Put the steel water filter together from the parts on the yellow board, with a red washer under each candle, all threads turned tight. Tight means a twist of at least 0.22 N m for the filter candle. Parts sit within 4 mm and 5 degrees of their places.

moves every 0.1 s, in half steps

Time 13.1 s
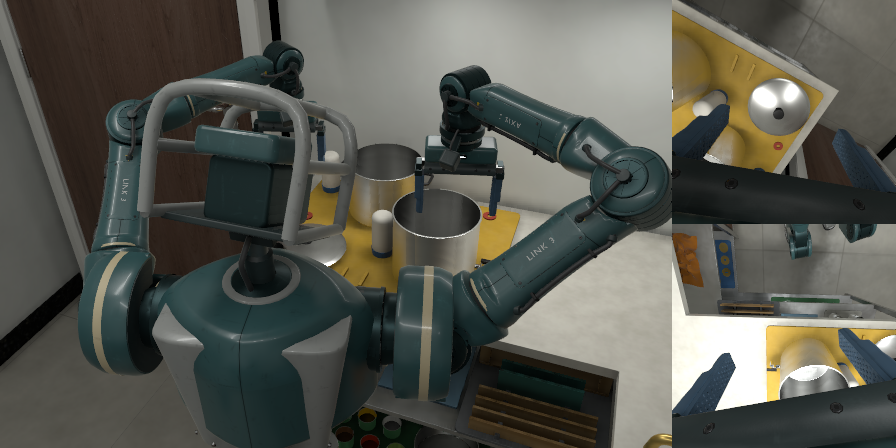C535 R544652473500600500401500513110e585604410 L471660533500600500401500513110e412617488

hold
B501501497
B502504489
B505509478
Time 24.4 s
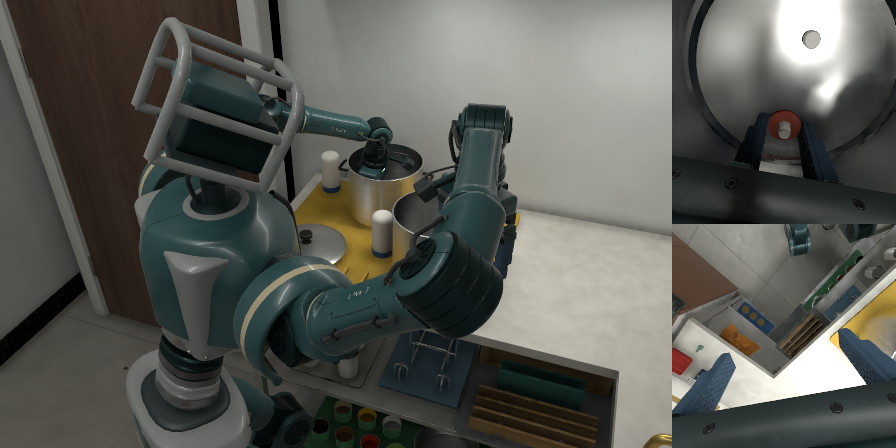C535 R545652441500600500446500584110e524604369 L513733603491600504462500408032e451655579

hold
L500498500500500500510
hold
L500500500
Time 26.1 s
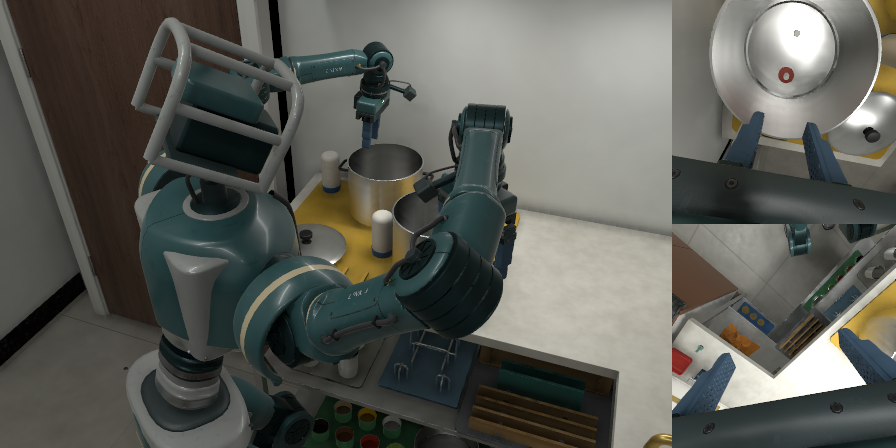C535 R545652441500600500446500584110e524604369 L513686603491600504462500408042e447634577

L500498500
hold
hold
B501499497
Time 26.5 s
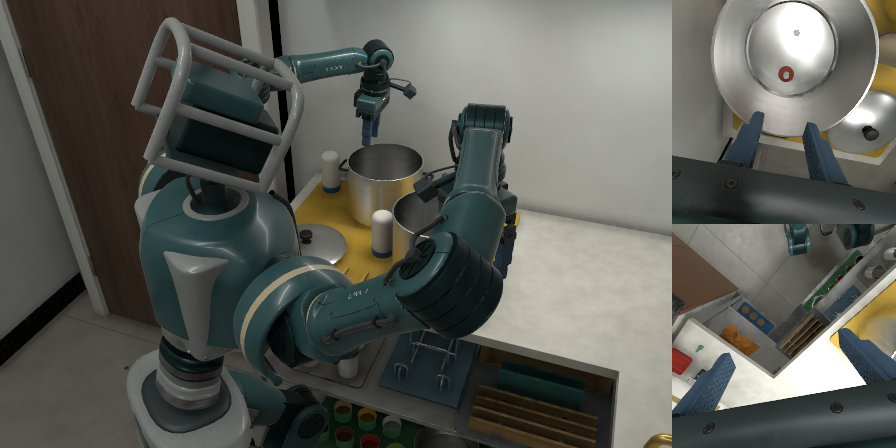C535 R545652441500600500446500584110e524604369 L513685603491600504462500408042e447634577

B504496487
B509492472
B513488457
B516485446
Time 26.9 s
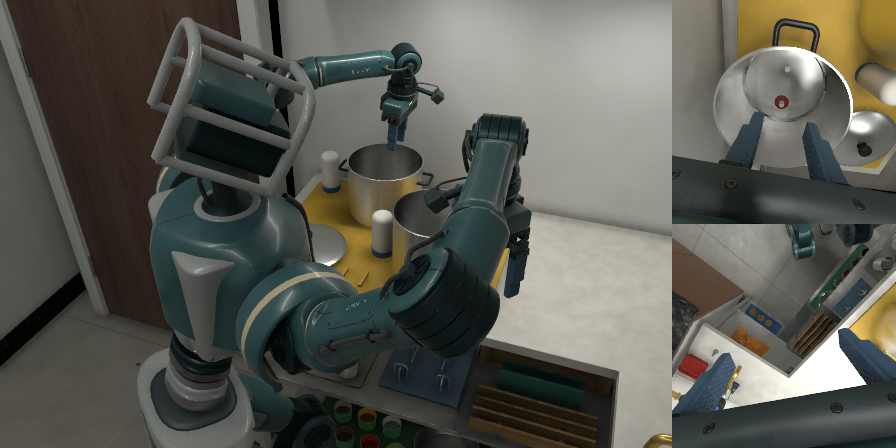C535 R549652430500600500454500589110e522604363 L533685595491600504453500412042e461634575

B519482437
L500498500 B521480430
B522479427
B522479426
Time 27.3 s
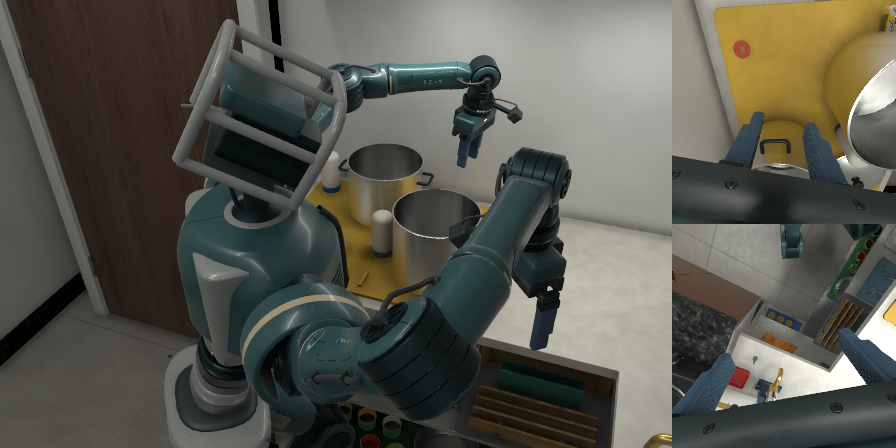C535 R554652405500600500474500596110e514604345 L573685570492600506435500424042e498634566

B520481430
B518483437
B516485446
B513488457
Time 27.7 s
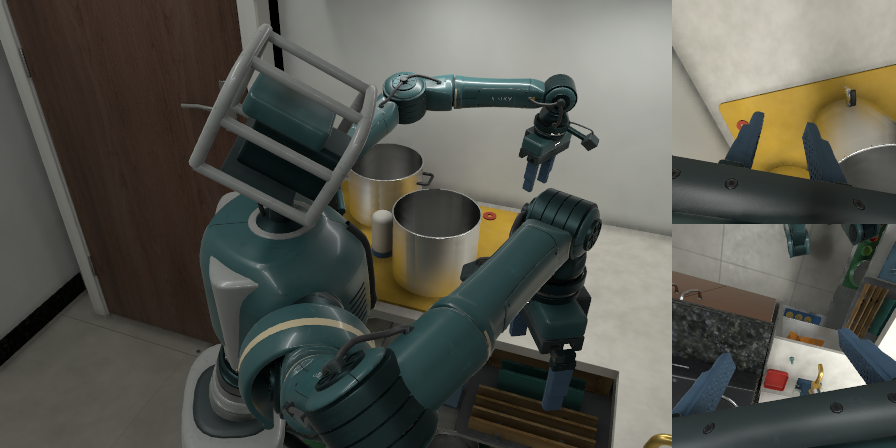C535 R555652383500600500491500600110e503604331 L602685542493599508423500436042e529634550

B509492471
B504496486
hold
hold
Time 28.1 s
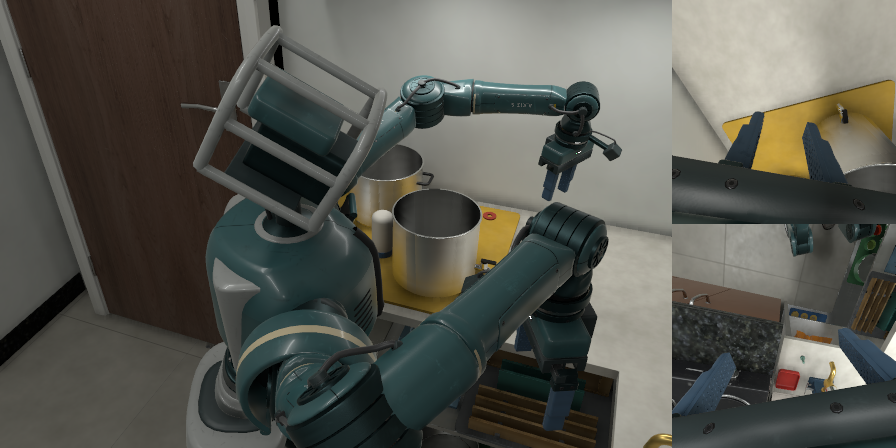C535 R554652379500600500495500600110e500604327 L608685535494600508420500439042e538634545

hold
hold
L494504522500508500500
L482508548500520500500
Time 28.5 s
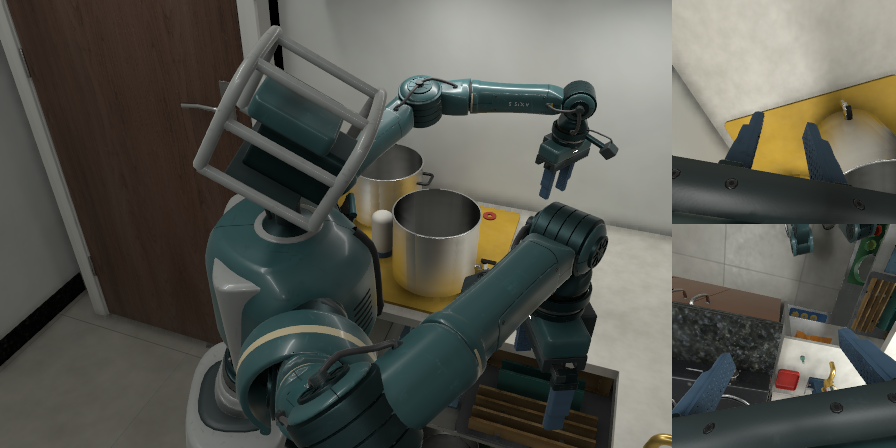C535 R554652379500600500495500600110e500604328 L607685539494600508418500443042e537634546

L473512573500538500500
L470512587503554501503
L467514597503564501500
L466514599502570499504
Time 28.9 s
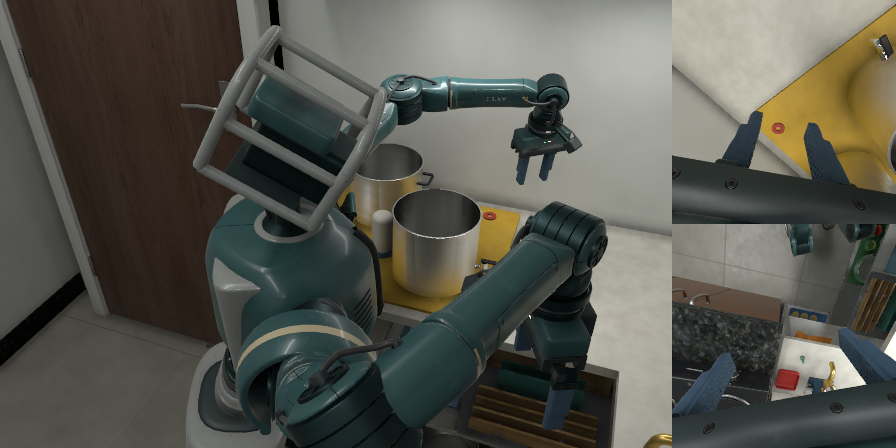C535 R554652379500600500495500600110e500604327 L601688555497599511403500474045e528637556

L465516602502570499500
L466514599503564501500
L467514597503550501500
L468514594502534499500
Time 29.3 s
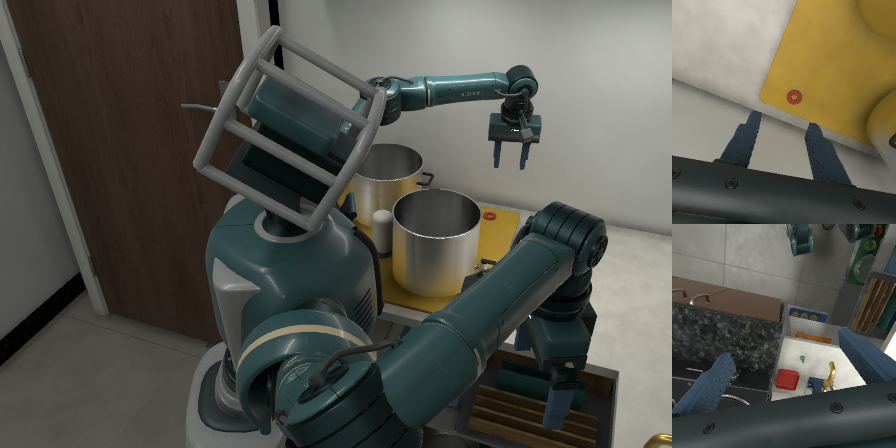C535 R554652379500600500495500600110e500604327 L593691579503599512403500522047e518641564

L471514580502516499500e474506515
L479510556
L488504530
L495502510500500500500
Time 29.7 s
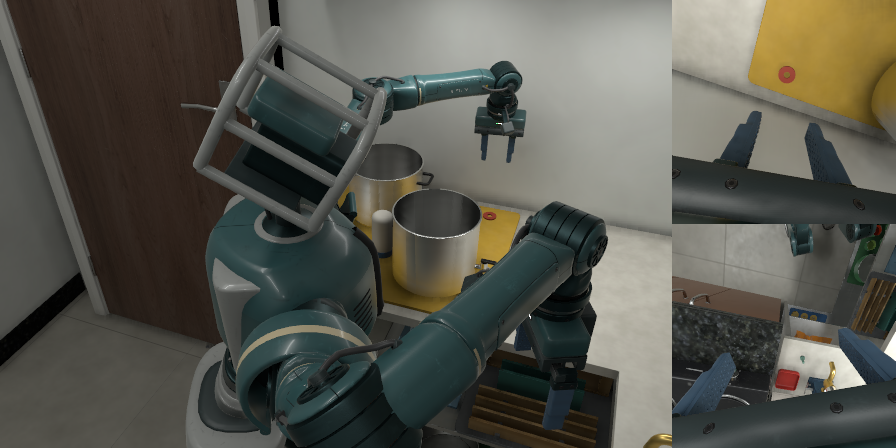C535 R554652379500600500495500600110e500604327 L589693589504599512404501527047e514643566

hold
hold
L501516497
L501534497
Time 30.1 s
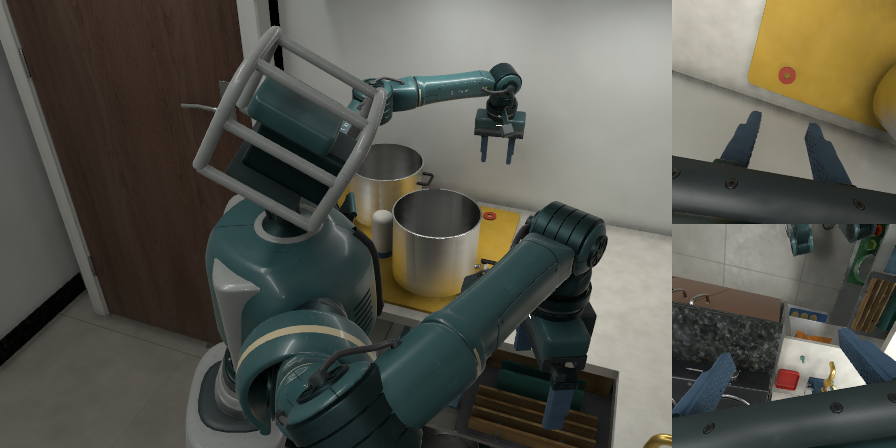C535 R554652379500600500495500600110e500604328 L589696589504599512404501527047e514643566

L499548498
L500556500
L500558500
L500558500500500500497
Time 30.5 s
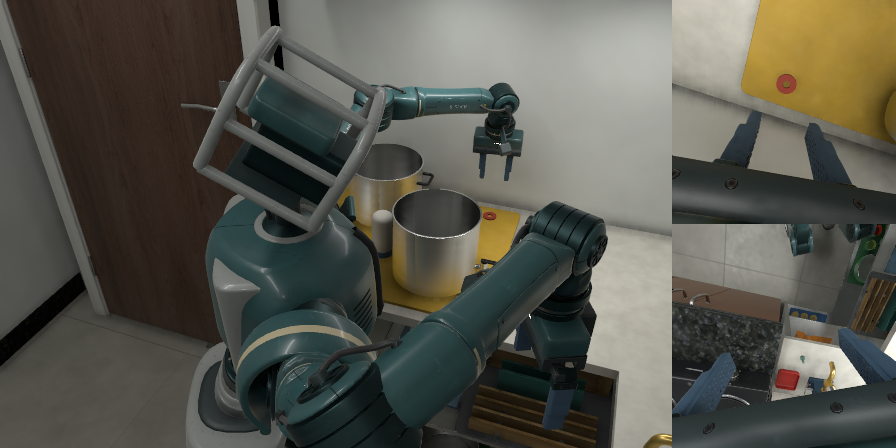C535 R554652379500600500495500600110e500604328 L589706589504599512404500527047e514647567

L499558498
L499558498
L500558500
L500556500
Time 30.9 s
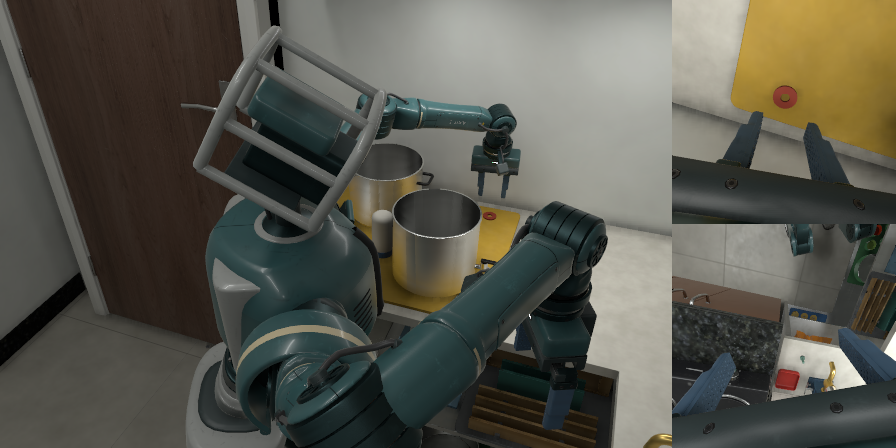C535 R554652379500600500495500600110e500604328 L589720589504599512404500527044e515651567

L500556500
L500556500
L500548500
L500540500
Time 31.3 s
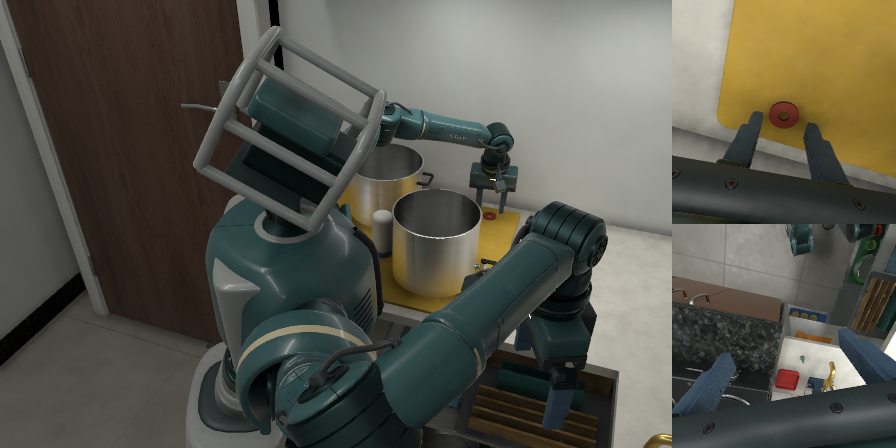C535 R554652379500600500495500600110e500604327 L589731589504599512404500526044e517655566

L500528500
L500522500
hold
L500504500
L500504500500500500480
hold
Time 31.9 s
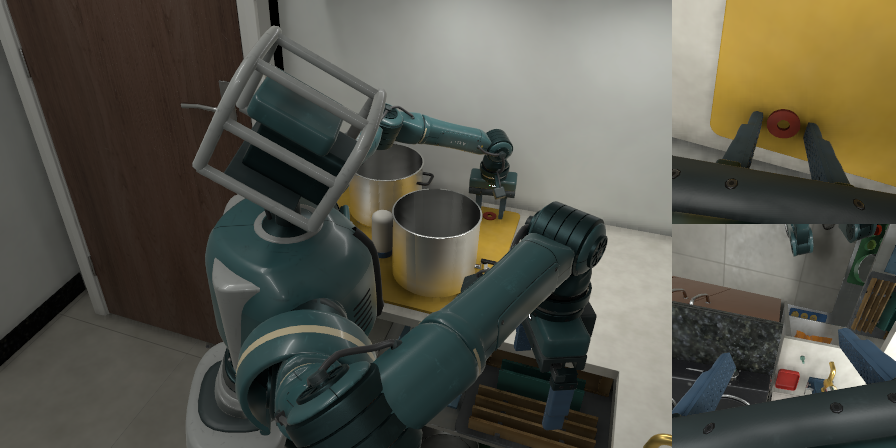C535 R554652379500600500495500600110e500604328 L589734589504599512404500526044e518657565

hold
hold
hold
hold
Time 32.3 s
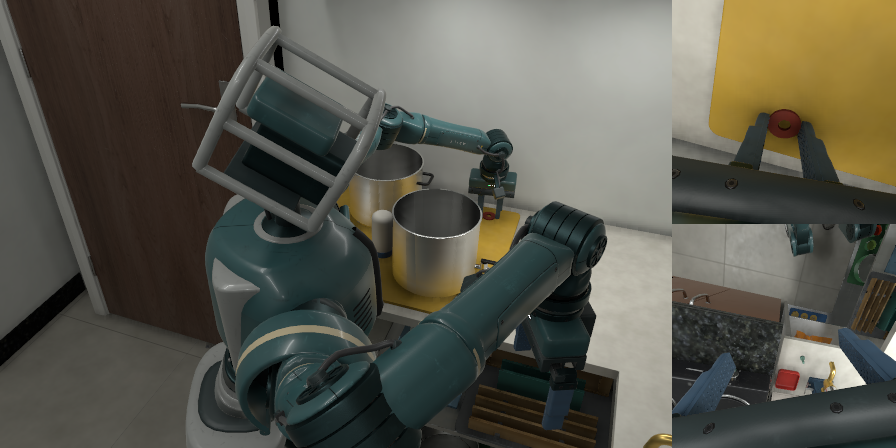C535 R554652379500600500495500600110e500604327 L589734589503599512404500526032e518657565

hold
L502504499
hold
L502504499500500500504
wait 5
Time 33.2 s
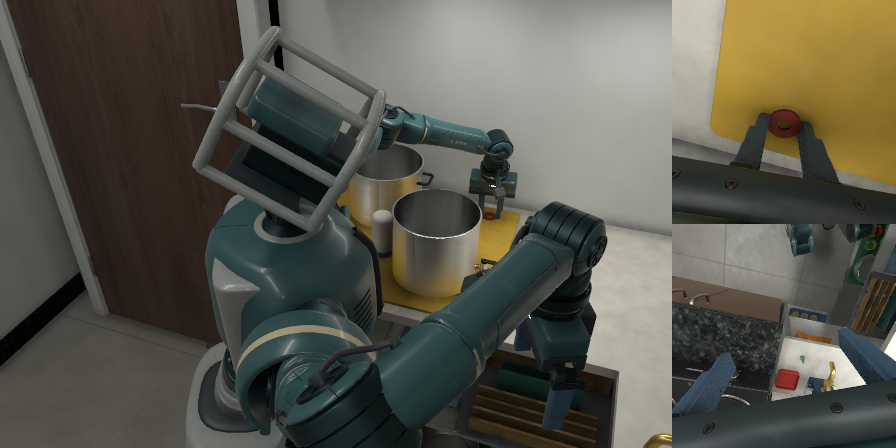C535 R554652379500600500495500600110e500604328 L589734589503599512404500526031e518657565

Re499500498 L500482500e496486501
L500456500e489476504
L500424500e483470507
L498404501e483466507
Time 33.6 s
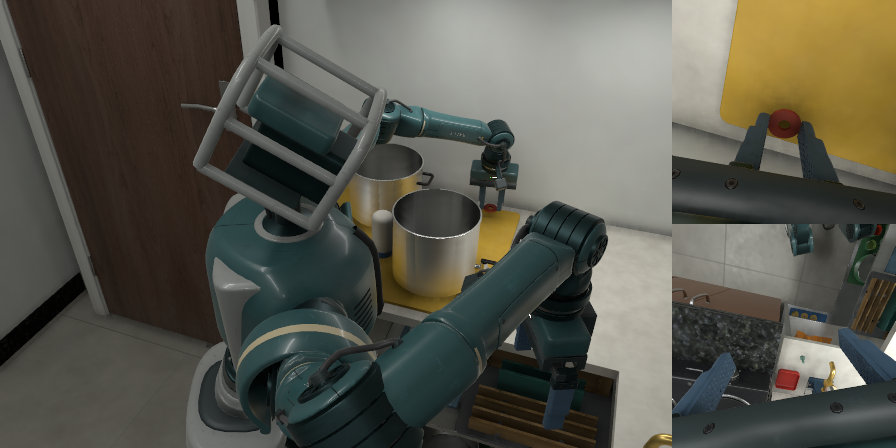C535 R554652379500600500495500600110e500604327 L589726589504599512404500527031e516653566

L493394498
L486394492
L473400485
L458406480
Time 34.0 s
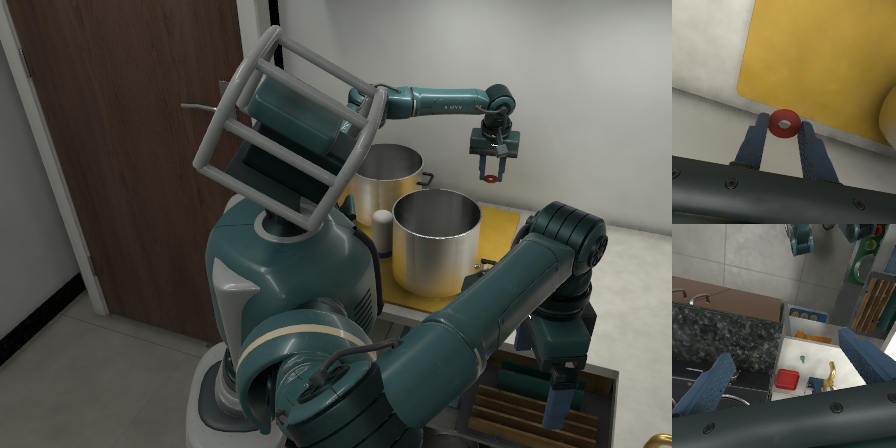C535 R554652379500600500495500600110e500604327 L587706587504599512404501527031e510646569

L440422474500492500500
L430444469498480501500
L435468472498450501500
L448486477498420501500
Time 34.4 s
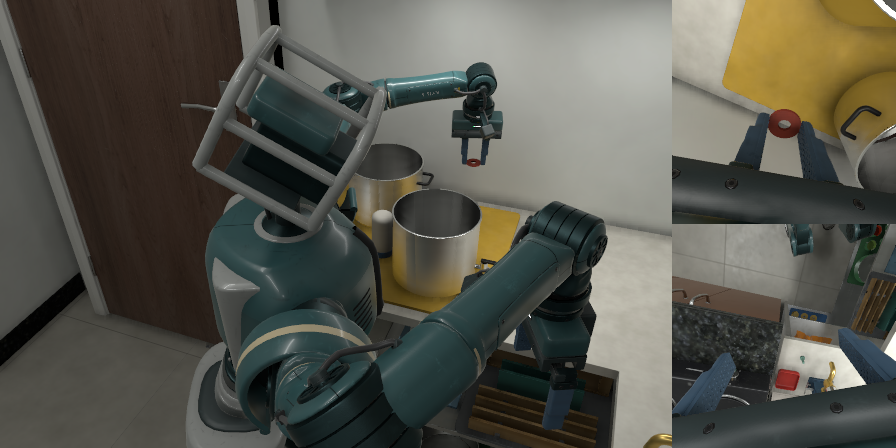C535 R554652379500600500495500600110e500604327 L572690581502599513400501509031e497647572

L459494482498408501500
L462498485499404503500
L465498488499406503500
L468498489500406500500
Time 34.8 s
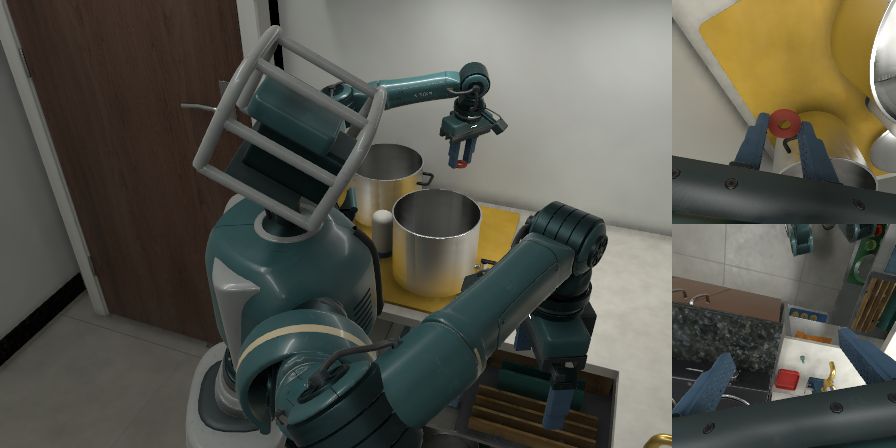C535 R554652379500600500495500600110e500604327 L564689578493599510418500443031e494648573

L468498491500406500500
L469498493500404500500
L471498496500406500500
L471498498500406500500
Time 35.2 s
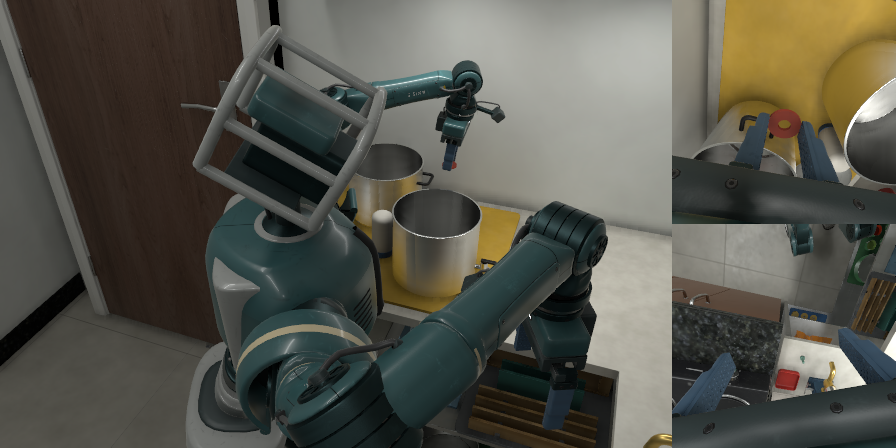C535 R554652379500600500495500600110e500604327 L557689576488599504475501403031e491650574

L472498500499406498500
L475498501499406498500
L475498503500404500500
L476496505500406500500
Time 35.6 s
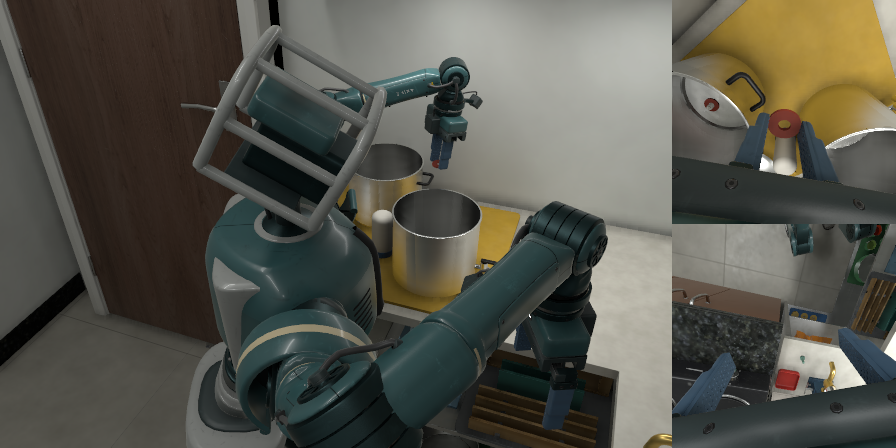C535 R554652379500600500495500600110e500604327 L552688577490599495544500410031e485653575

L477498507500406500500
L478498509500406500500
L477498511500406500500e470520499
Re499502503 L477496513500406500500e471526498
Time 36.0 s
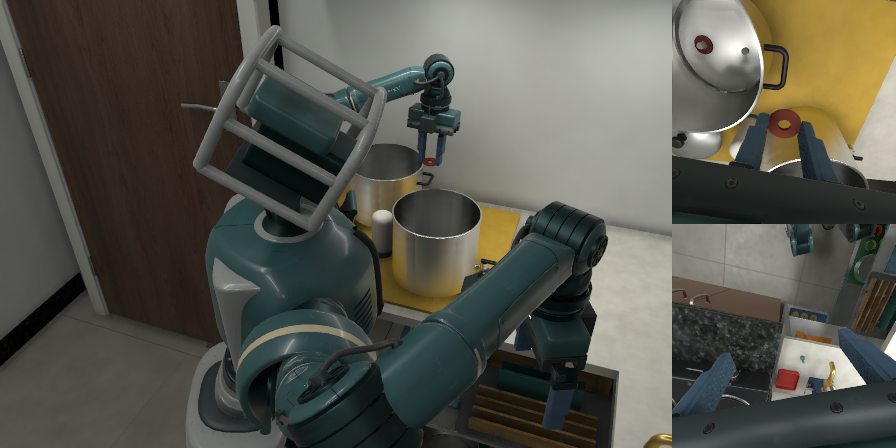C535 R554652379500600500495500600110e500604327 L547688578495599490591500459031e479657575

L479496517500406500500e475524497
L481496518500406500500e475522497
L479498519500404500500e471520496
L478498521500406500500e473520496
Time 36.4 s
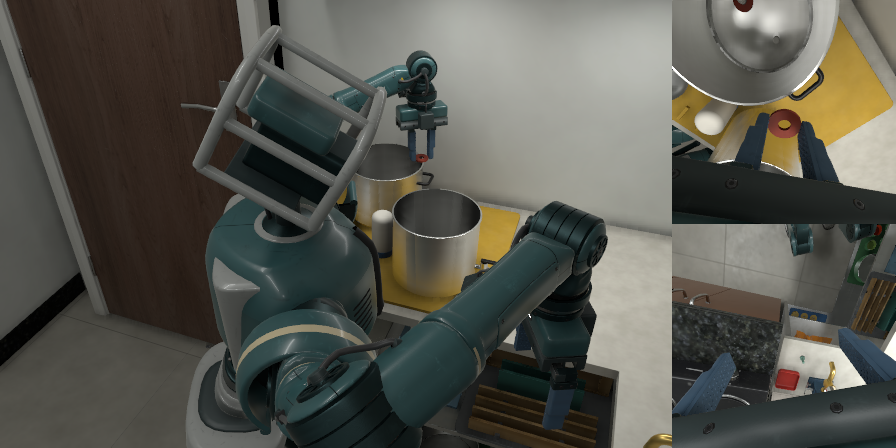C535 R554652379500600500495500600110e500604328 L542687582504599489596500528031e473662574

L476498527500406500500e473514496
L476496531500406500500e473506496
L472496537501414502500e468494495
L467500541501426502500e461484494
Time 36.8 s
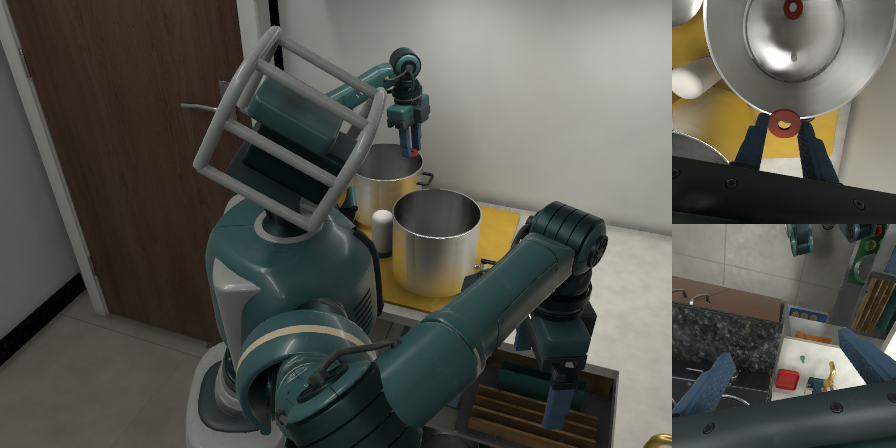C535 R554652379500600500495500600110e500604328 L537686588509599493563500578031e466663573

L471516535500454500500e463486493
L480530525500482500500
L490524513
hold
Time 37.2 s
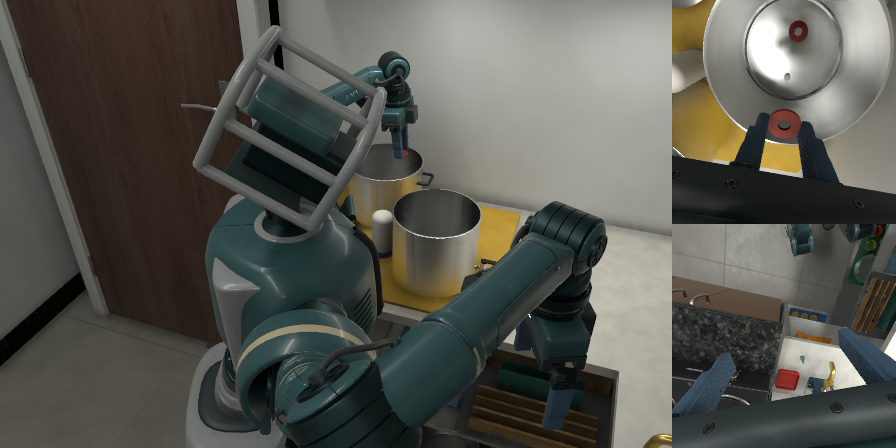C535 R554652379500600500495500600110e500604328 L532690594510599496539500592031e461662572

hold
hold
L500524500
L501550502
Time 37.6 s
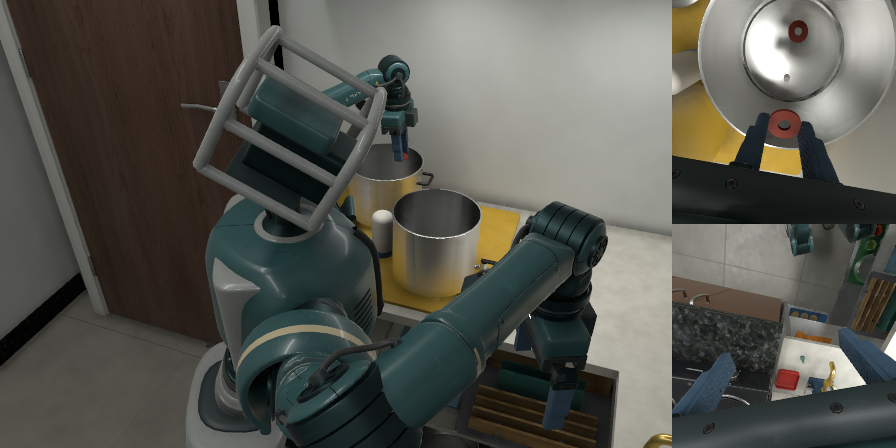C535 R554652379500600500495500600110e500604328 L532694594510599496539500592031e460662572

L499576503
L501594502e485506495
L501604502500500500500e490510495
L499602503e495506498
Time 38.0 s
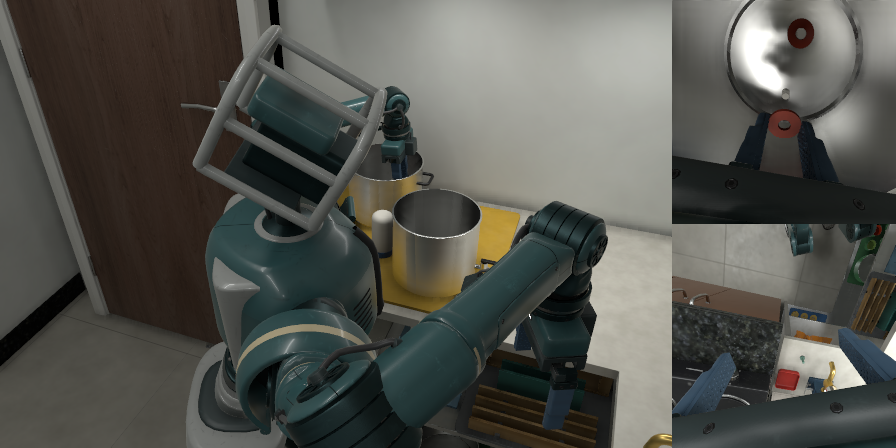C535 R554652379500600500495500600110e500603328 L532714595509599496539500592031e457663571

L498582501e497504499
L497560499
L500530500
L500510500
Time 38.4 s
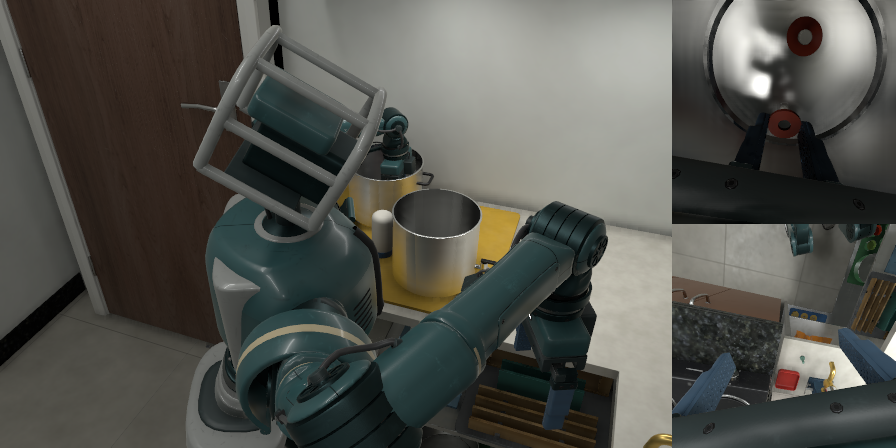C535 R554652379500600500495500600110e500604327 L532725595510599496539500592031e457663571

hold
hold
L502508499
L502516499
L502520499
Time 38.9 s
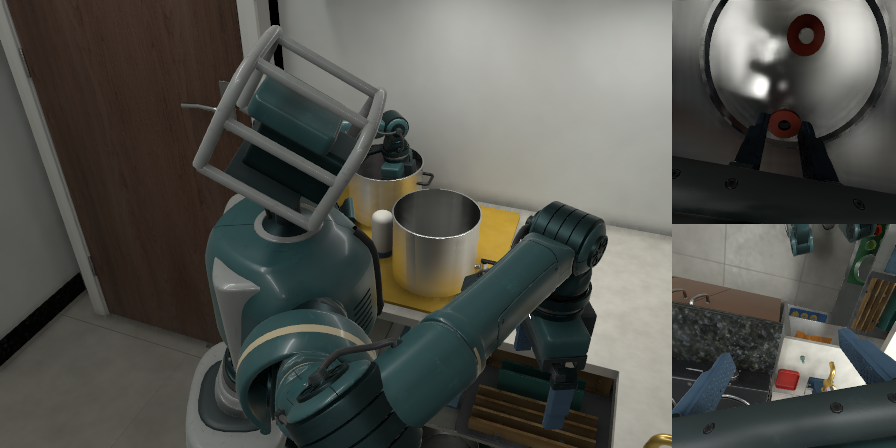C535 R554652379500600500495500600110e500603328 L532727595509599496539500592031e457663571

L502518499
L500518500
L500518500
L500516500
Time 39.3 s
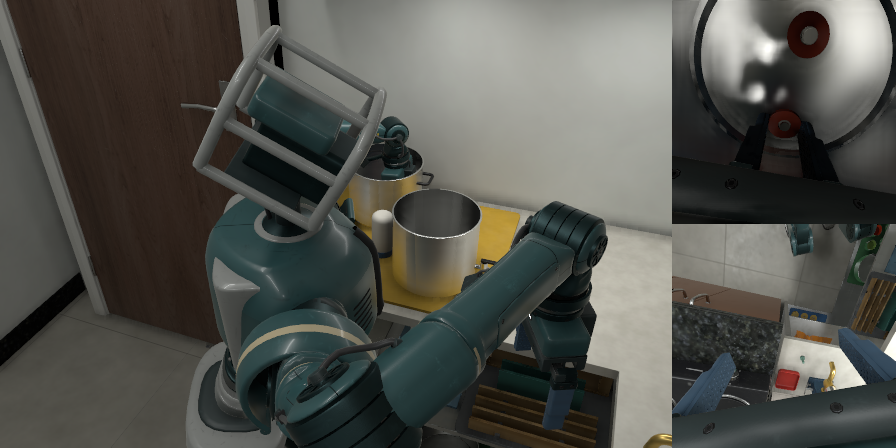C535 R554652379500600500495500600110e500603328 L532731595510599496539500592031e458663571

L500516500
L500510500
hold
hold
L498500501501500502510
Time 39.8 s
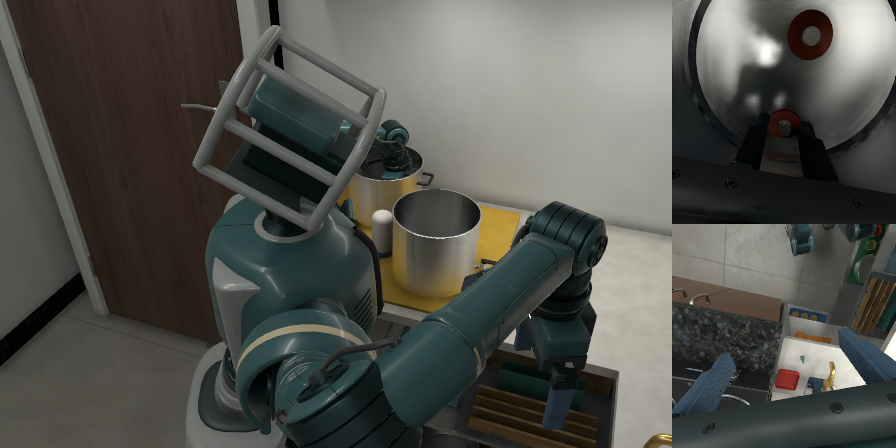C535 R554652379500600500495500600110e500603328 L532733595510599496539500592031e458663571

hold
L500500500
hold
L500488500
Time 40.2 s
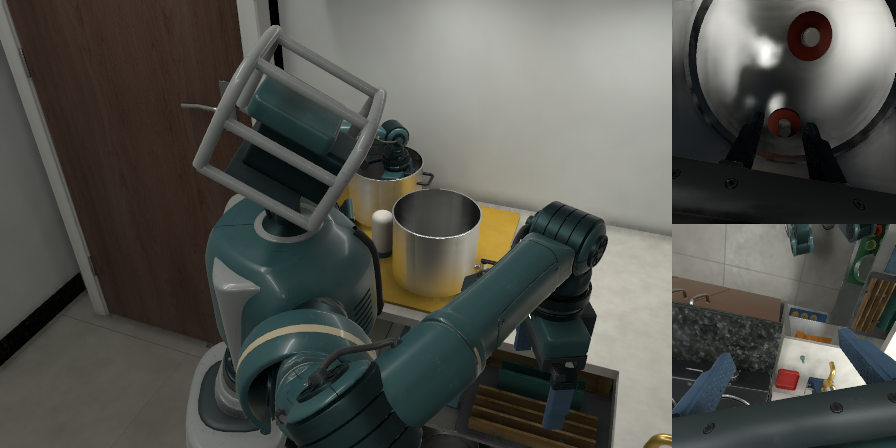C535 R554652379500600500495500600110e500603328 L532733595509600496539500592041e459662571

L500468500
L498442501
L492420501e485506495
L483408505500500500503e480508493
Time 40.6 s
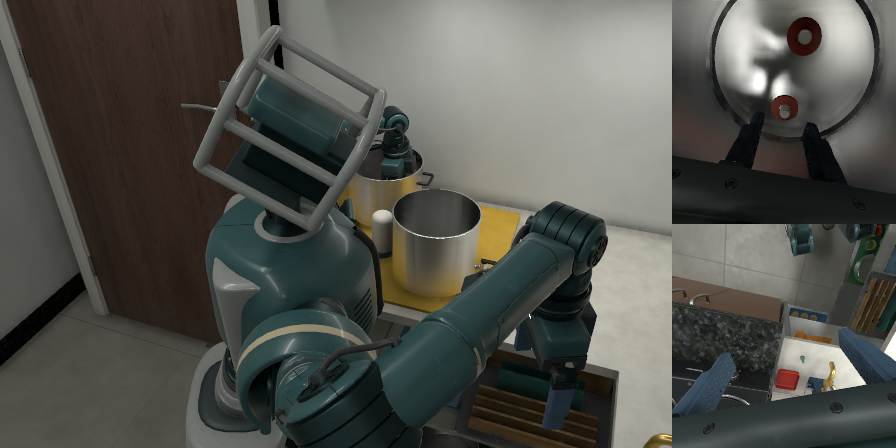C535 R554652379500600500495500600110e500604328 L531722595509600496539500592041e456663571

L469404510e480504493
L451410513501500502508e477502492
L436422517500500504500e472500489
L424434525500500506506e464486486
